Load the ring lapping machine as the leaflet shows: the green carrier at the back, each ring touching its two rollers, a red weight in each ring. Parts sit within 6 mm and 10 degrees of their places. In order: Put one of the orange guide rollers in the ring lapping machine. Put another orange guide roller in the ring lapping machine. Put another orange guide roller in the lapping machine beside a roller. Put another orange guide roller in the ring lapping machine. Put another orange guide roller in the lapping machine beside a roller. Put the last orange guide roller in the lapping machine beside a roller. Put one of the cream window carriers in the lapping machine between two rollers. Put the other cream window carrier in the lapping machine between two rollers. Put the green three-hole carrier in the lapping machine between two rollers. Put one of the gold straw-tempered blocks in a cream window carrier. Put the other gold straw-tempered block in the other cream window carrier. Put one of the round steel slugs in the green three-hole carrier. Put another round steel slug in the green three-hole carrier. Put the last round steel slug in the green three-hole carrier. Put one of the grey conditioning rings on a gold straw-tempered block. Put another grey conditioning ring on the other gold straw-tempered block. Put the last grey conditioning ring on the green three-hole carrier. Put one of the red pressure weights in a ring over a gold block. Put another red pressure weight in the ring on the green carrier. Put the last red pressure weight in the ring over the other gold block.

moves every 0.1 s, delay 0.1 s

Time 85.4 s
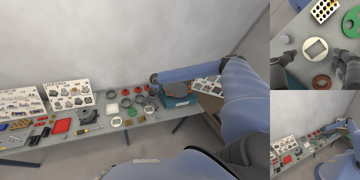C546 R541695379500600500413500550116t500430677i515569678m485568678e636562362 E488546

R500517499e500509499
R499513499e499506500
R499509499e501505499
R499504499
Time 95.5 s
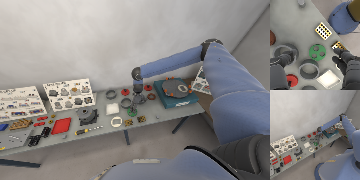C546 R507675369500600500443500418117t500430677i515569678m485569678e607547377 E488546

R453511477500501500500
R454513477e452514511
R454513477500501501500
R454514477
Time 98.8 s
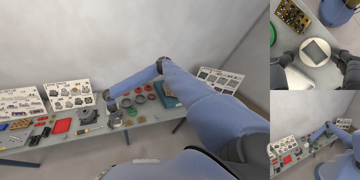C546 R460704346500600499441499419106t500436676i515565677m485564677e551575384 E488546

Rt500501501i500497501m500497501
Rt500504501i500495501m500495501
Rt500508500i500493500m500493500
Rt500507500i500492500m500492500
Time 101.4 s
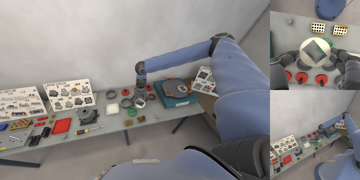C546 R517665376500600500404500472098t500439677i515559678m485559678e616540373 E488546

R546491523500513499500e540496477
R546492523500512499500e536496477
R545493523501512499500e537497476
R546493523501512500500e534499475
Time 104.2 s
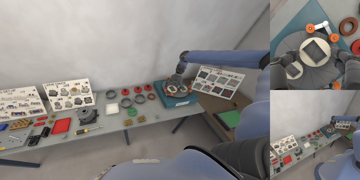C546 R606671423500600500415500552098t500439677i515559678m485559678e661543340 E488546

R499508498
hold
hold
hold
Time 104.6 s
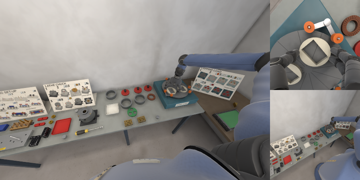C546 R606677423500600501415500552098t500438677i515559678m485559678e661546341 E488546

hold
R499499499t500505500i500497500m500497500
R499498499t500501500i500499500m500499500
Rt500499500i500501500m500501500
Rt500497500i500503500m500503500
R499498498500500500500t500496500i500504500m500504500
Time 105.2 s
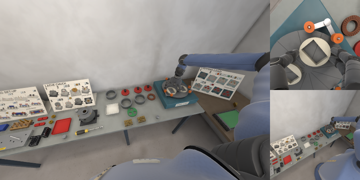C546 R606677424500600501415500552101t500437677i515560678m485560678e661546341 E488546

Rt500494500i500508500m500508500
Rm500506500
Ri500504500
Rt500499500
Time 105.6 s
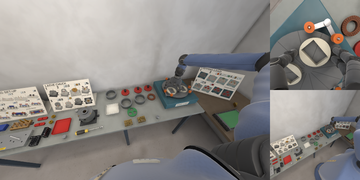C546 R606677423500600500415500552114t500431677i515567678m485567678e661546341 E488546

hold
hold
hold
R499497499
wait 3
R500491498t500499500i500502500m500502500
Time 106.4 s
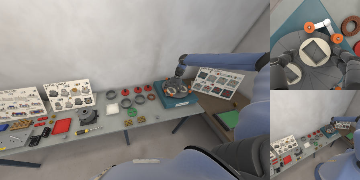C546 R606676423500600500415500552114t500431677i515567678m485567678e661546341 E488546

R499483498500499500500
R495476496500496500500
R489472493500492499500
R475476487500489499500
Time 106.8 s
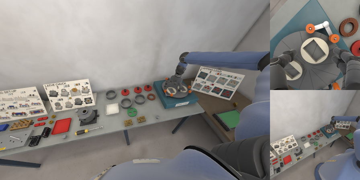C546 R605670423500600501413499550116t500430677i515569678m485568678e662544339 E488546

R462482482500487500500e493492507
R454490478499486500500e487493513
R451496477499485500500e484497516
R450502477499485500500e484501517
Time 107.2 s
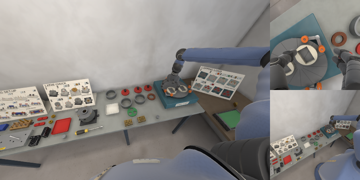C546 R590662416500600501405500532116t500430677i515569678m485569678e660539342 E488546

R451506476499485500500e481503519
R451508476500485500500e480505519
R451509477500485500500e478506520
R451510477499485501500e476504521
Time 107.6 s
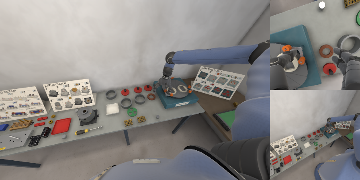C546 R569665406501600501400501510116t500430677i515569678m485569678e651539350 E488546

R451511477499485501500
R452514476500485500500
R452515476500485500500
R453514477500485501500e468509521
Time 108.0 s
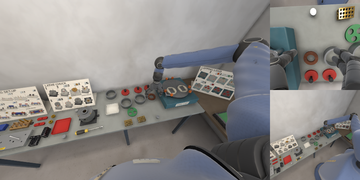C546 R548671396501600500401501486116t500430677i515569678m485569678e639542360 E488546

R453515478500485501500e466507521
R453516478500485500500
R453517477500485500500
R454518477500485501500
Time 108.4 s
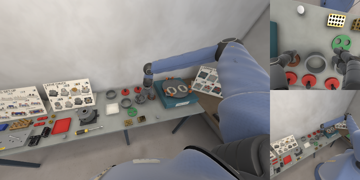C546 R527678387501600500407501464116t500430677i515569678m485569678e622545371 E488546

R455519478500485501500e460516516
R456520479500485500500e458514516
R459519480500486500500e460516513
R468518483500489501500e471516508
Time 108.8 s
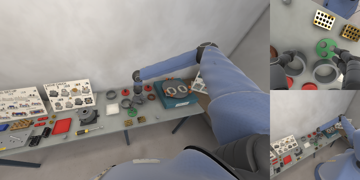C546 R507688378501600500418501443116t500430677i515569678m485569678e602553379 E488546

R477512489500493501500
R489507493500496500500
hold
hold
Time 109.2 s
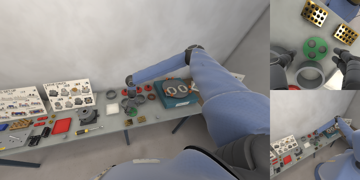C546 R498694373501600500426500433116t500430677i515569678m485569678e592557382 E488546

R499507499
R498516500500500501500
R498518499
R499516499501500501500
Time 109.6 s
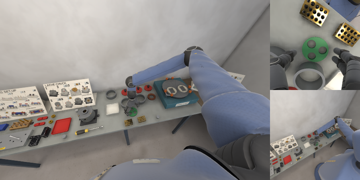C546 R497697373500600500426500433116t500430677i515569678m485569678e591560382 E488546

R500513499
R500509499
R499504498
R499501499
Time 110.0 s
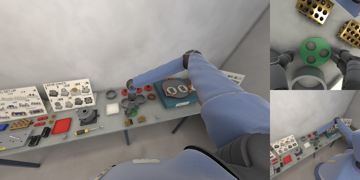C546 R497704373499600500426499433116t500430677i515569678m485569678e591564381 E488546

hold
hold
Rt500509500i500491500m500492500
Rt500512500i500488500m500489500
Rm500489500
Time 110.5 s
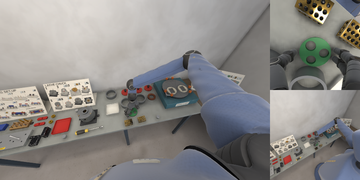C546 R497704373499600500426499433112t500432677i515567678m485566678e591565381 E488546

Rt500501500i500499500m500499500
Rt500503501i500498501m500499501
Rt500506501i500496501m500497501
hold
Rt500508500i500493500m500494500
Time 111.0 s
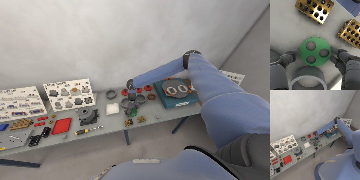C546 R497703373499600500426499433101t500438677i515561678m485561678e592564381 E488546

hold
Ri500492500m500493500
Rt500508500
R500497499
R501488499e500490501
R504477502
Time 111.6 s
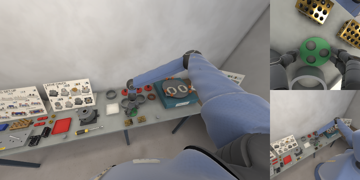C546 R497703373499600500426499433098t500439677i515560678m485560678e592564381 E488546

R511468507
R521464514500501499500
R530465519
R535469524
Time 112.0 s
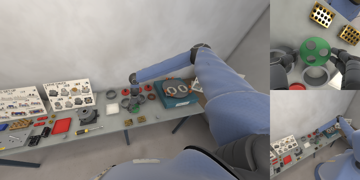C546 R504689378499600501425500434098t500439677i515560678m485560678e598555380 E488546

R538473526e537478487
R539476527500501499500
R539477528
R541479528e534487483
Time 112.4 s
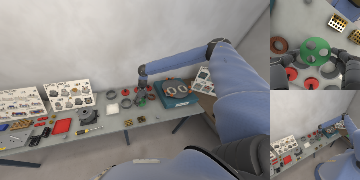C546 R521679390500600500425500434098t500439677i515560678m485560678e614546374 E488546

R541480528e532485483
R541482528500501499500e528489484
R541483529e527491484
R542485528e523493485
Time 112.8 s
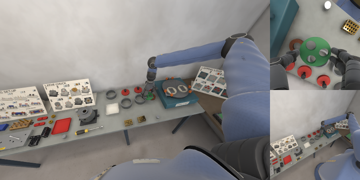C546 R540670403500600500424500435098t500439677i515560678m485560678e629539367 E488546

R542485528e522492485
R542485529500501499500e520493486
R542487529e517497488
R542487530e515496489
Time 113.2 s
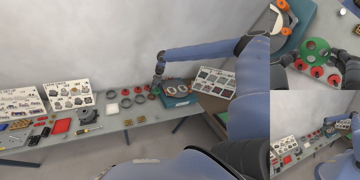C546 R559664416500600500424500435098t500439677i515560678m485560678e639535360 E488546

R543489529501501499500e513497490
R542490529e509499493
R543491529e506498495
R543492529
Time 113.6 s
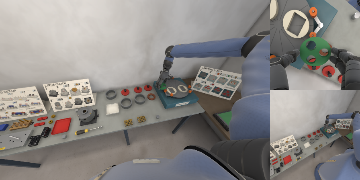C546 R578661430500600500423500436098t500439677i515560678m485560678e644533355 E488546

R543493529501501499500
R543495529
R543497529e496504504
R542501529500501499500e492504507
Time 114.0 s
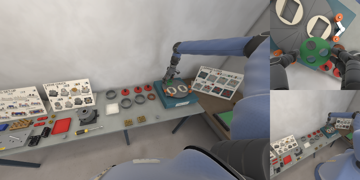C546 R598659443500600500423500436098t500439677i515560678m485560678e646533353 E488546

R540504528e488505510
R533508523
R523510516
R513509508
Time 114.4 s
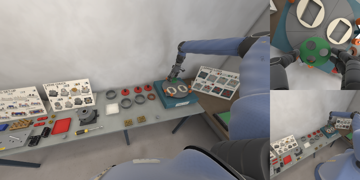C546 R614662454500600499422499437098t500439677i515560678m485560678e643535356 E488546

R504503502
hold
hold
R499498499501500500500
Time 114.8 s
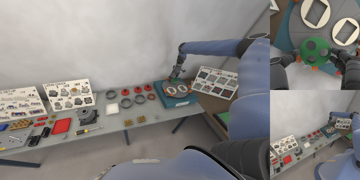C546 R617664456501600500422500437098t500439677i515560678m485560678e642536357 E488546

R499498499
hold
R499503499
R499512499
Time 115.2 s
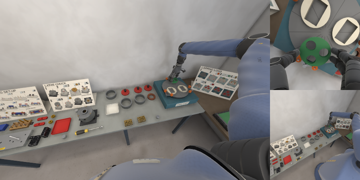C546 R617665456500600500422501437098t500439677i515560678m485560678e642536357 E488546

R499518499500500501500
R499520499
R499517499501500501500
R499513498
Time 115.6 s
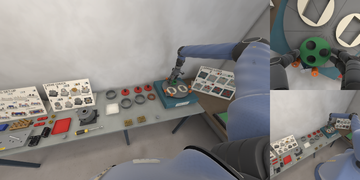C546 R616673456499600500422500437098t500439677i515560678m485560678e641541358 E488546

R500507498
hold
hold
R499500498t500504500i500496500m500497500
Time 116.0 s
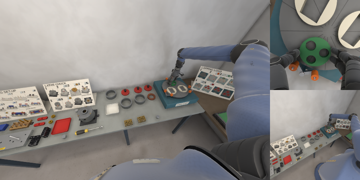C546 R617676457499600501422499437098t500439677i515560678m485560678e641543359 E488546

R499499498t500501500i500500501m500501500
Rt500499500i500502500m500502500
R499498498t500497500i500503500m500503500
R499498498t500496500i500504500m500504500
R499497498t500493500i500507500m500506500
R499490498t500495500i500507500
R499485499i500504500
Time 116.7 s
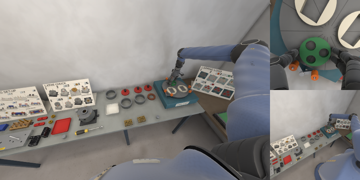C546 R617675456499600501422499437110t500433677i515566678m485565678e641543358 E488546

R500488499i500501500
R499494499
hold
hold
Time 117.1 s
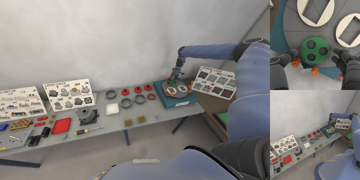C546 R617672457499600501422500437114t500431677i515568678m485567678e642541358 E488546

R496487494500501500500t500505500i500496500m500497500e498494501
R490475488500502500500t500512500i500488500m500489500
R480471477500503500500i500488500
R472475467499504500500t500508500i500495500m500490500
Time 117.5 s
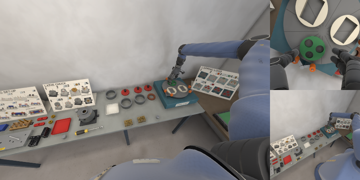C546 R613666453499600501421500439100t500438677i515561678m485561678e644538355 E488546

R466481463499504500500t500504500i500495500m500496500
R463488461499504500500t500494500i500498500m500499500
R462493459499504500500t500498500i500494500m500496500e507497493
R462496459499504500500t500501500i500498500m500499500
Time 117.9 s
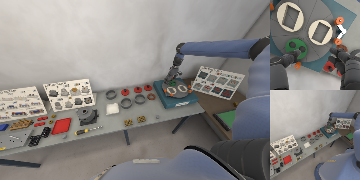C546 R599659438500600501417500444092t500441677i515556678m485555678e651535350 E488546

R461499458499504500500t500502500
R461500458499504501500t500505500i500497500m500497500
R462502459499504501500t500500499i500499500m500500499e501503500
R463504459498504501500t500503500i500498500m500497500e495503505
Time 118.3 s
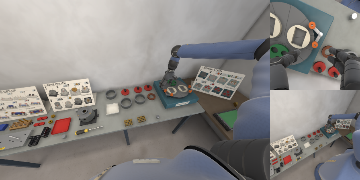C546 R582658420500600502414501449087t500443677i515553678m485553678e654534347 E488546

R462505459498504500500t500501500i500502500m500502500e495505506
R462507458499504500500t500501500e493506507
R462508459499504501500e492506508
R462508459499503501500e489507510
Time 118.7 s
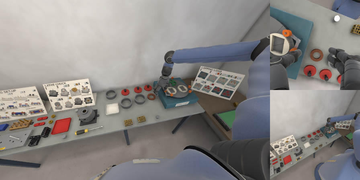C546 R566662402500600501411501455086t500445677i515553678m485553678e651535350 E488546

R463510459499503500500e488507512
R463511460499504500500e485509514
R463512461500504501500e481511515
R463515459499504501500e480512516
